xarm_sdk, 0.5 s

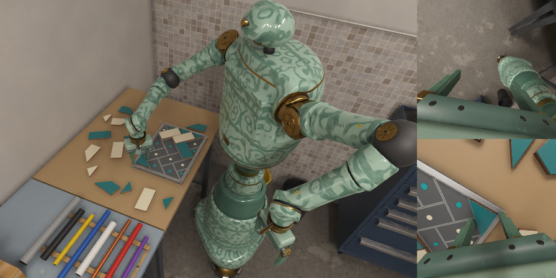R 475 -161 837, 0 0 -100, 100 2 0, 55. L 213 441 997, 0 0 -100, -1 -100 0, 110. Base. Camera 599 713 1808, -33 -64 -69, -92 39 8
right.set_servo_cartesian([474.5, -161.1, 837.3, 180.0, 0.2, 91.3])
right.set_gripper_position(424)
left.set_servo_cartesian([212.5, 441.2, 996.7, 179.9, -0.1, -0.3])
left.set_gripper_position(850)
base.move(0.0, 0.0, 0.0)

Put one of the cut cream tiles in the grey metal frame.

right.set_servo_cartesian([485.1, -237.2, 860.0, 179.8, 0.2, 64.4])
right.set_gripper_position(458)
left.set_servo_cartesian([212.3, 441.0, 996.9, 179.9, -0.1, -0.3])
